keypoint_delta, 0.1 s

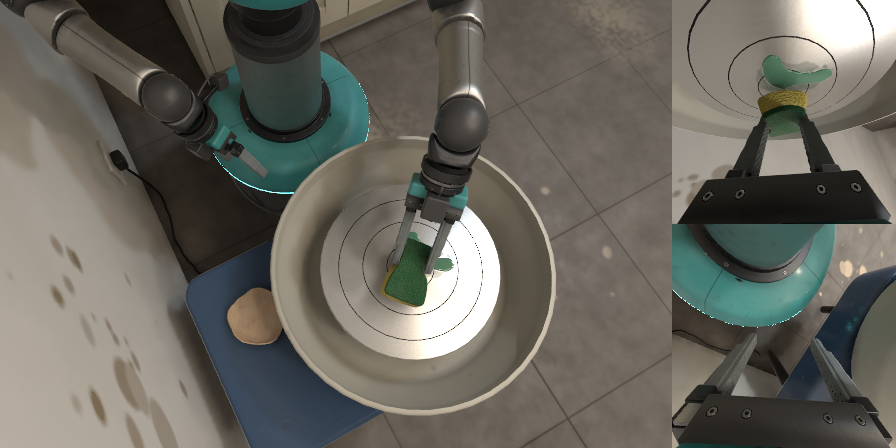R -167 864 404, 34 94 -2, 80 -31 -51, 80. L 127 758 189, -19 77 -61, 96 0 -29, 40. Camera 903, 1 95 31, 100 -1 0

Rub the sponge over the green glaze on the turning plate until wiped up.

R500500500 L500500500496500501504500499
